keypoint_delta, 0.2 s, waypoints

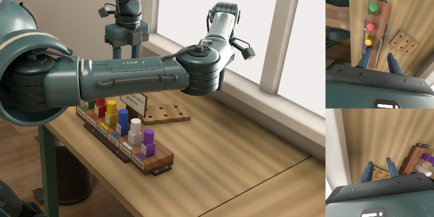R 181 536 1085, -1 100 0, -48 0 -87, 38. L -64 498 1109, 0 100 0, 78 0 62, 46. Base. Camera 699, 4 49 87, 100 -7 0

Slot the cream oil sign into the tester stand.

R500500500 L492489510526500521472500478 B500500500
